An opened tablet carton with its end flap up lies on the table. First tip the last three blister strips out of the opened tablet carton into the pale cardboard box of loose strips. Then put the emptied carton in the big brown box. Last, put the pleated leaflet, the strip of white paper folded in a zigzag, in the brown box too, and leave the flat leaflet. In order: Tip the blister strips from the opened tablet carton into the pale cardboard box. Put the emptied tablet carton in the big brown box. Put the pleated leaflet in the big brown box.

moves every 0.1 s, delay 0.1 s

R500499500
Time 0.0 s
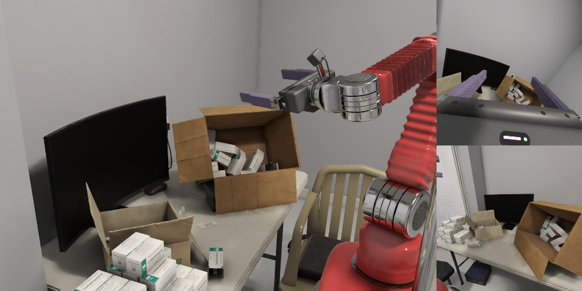C520 R528547496444507583577469555128

R497504503498500499500
R493512507494500498500
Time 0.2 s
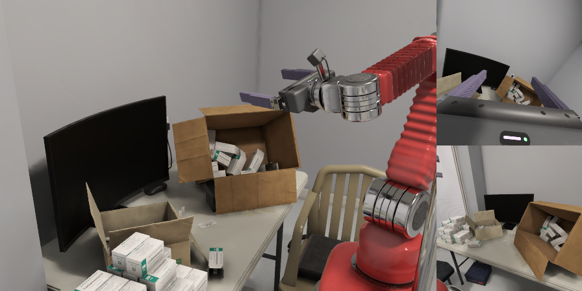C520 R527547496444508583577469555128

R489521512489500497500
R486528516485500496500
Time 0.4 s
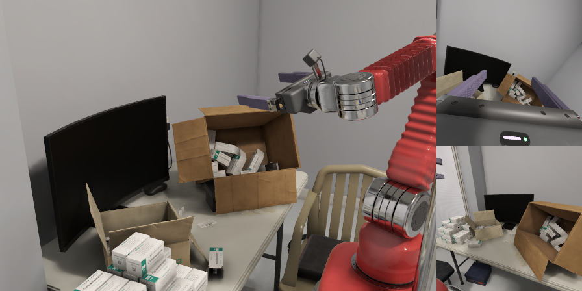C520 R526550498444513582577471557128

R485533517483500496500
R486535516481501497500
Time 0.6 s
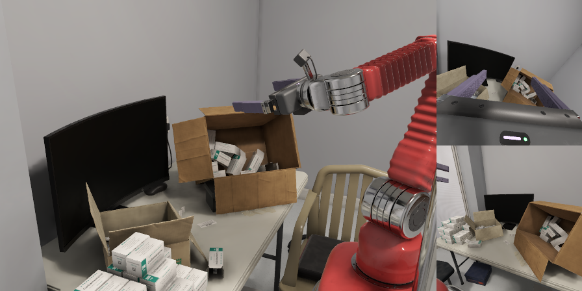C520 R522559502445526580576476560128

R487535514480501498500
R488533512480501498500
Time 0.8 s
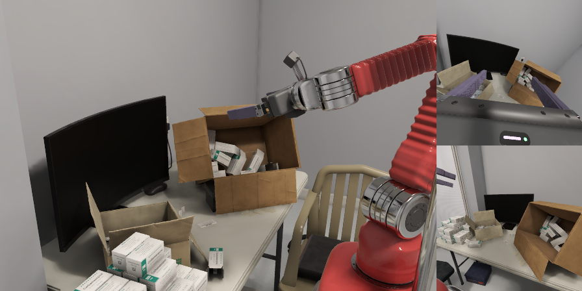C520 R520564504447535577577482562128

R489532511480501499500
R489531510480502500500
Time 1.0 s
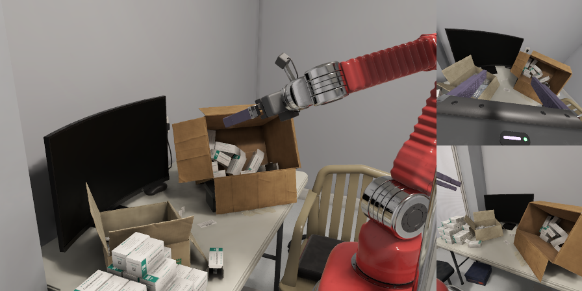C520 R517573508448548570577492563128

R490529509480503501500
R490527508480503502500
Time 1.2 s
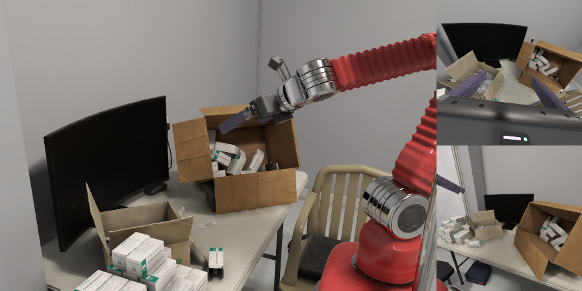C520 R514579510449558564579501562128

R491526507480504502500
R491526507480504502500
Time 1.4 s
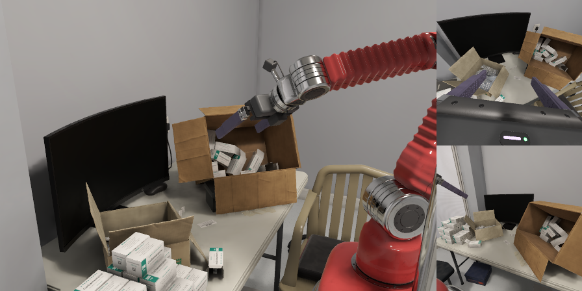C520 R512584511449565556580511559128

R490526507481504502500
R490525507481505503500
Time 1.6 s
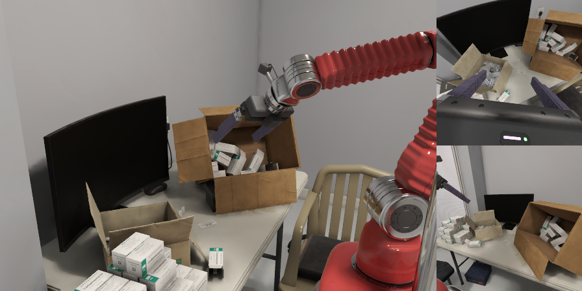C520 R511589512450570550581518555128

R491527507481505503500
R491528506481505502500
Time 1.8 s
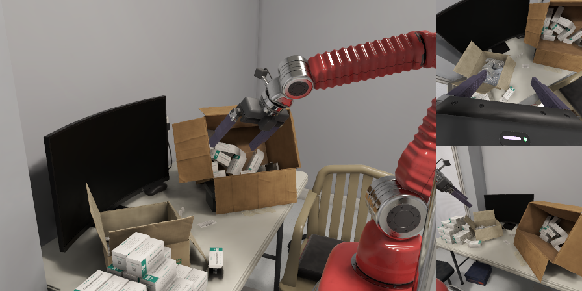C520 R508595514450577540583529548128

R492531504481505501500
R493533502481505500500
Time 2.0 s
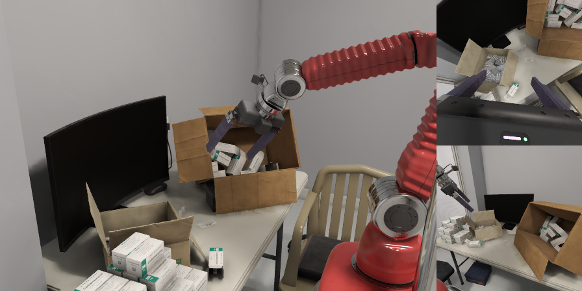C520 R506602515451581531584536540128

R494534500481504499500
R493535499480503498460
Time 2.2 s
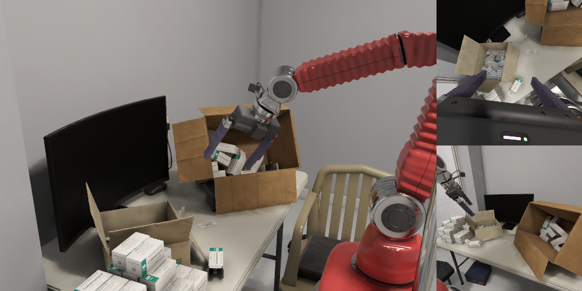C520 R505607516452584524585539534128

R492534500480503497460
R490533503480504497460
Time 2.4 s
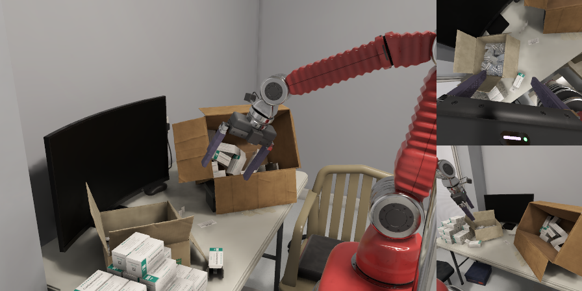C520 R503616516454588510587543525128

R488532505481504496500
R487531508481503495460
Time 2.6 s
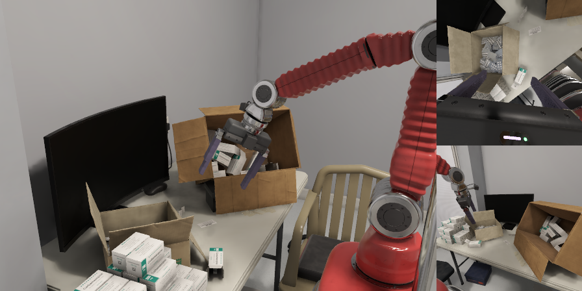C520 R501623517457590500589543516118

R488530509482502493460
R488529510482502492460
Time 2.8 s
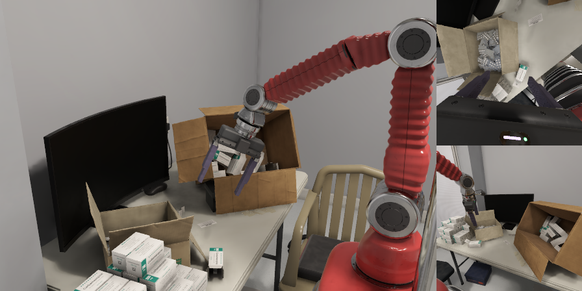C520 R499628519459591491590541511104

R490529510482502491460
R492529511482501491500
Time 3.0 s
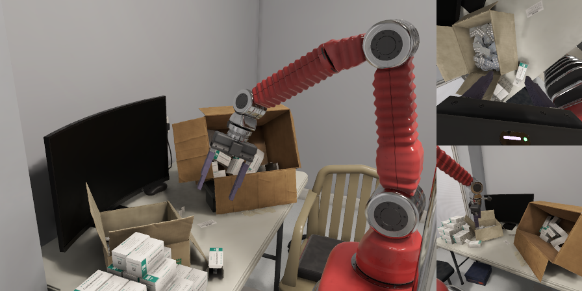C520 R497634521465591480593537505086

R495529511483500490500
R498529510484499489500
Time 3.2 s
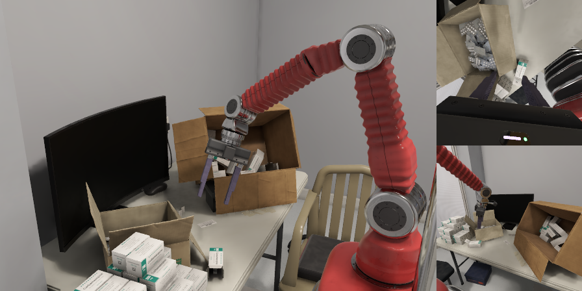C520 R495641523471590468595531500068

R502528510485499488500
R505527510486498488500
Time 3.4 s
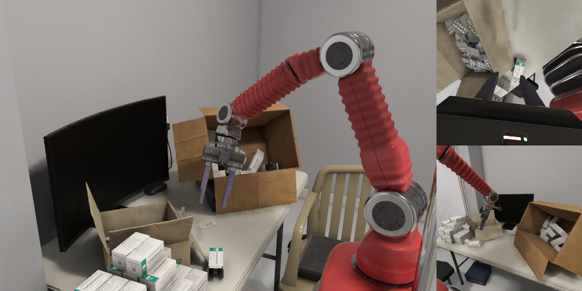C520 R495647525479588458597522498060

R507525509487498488500
R508523508488498488500
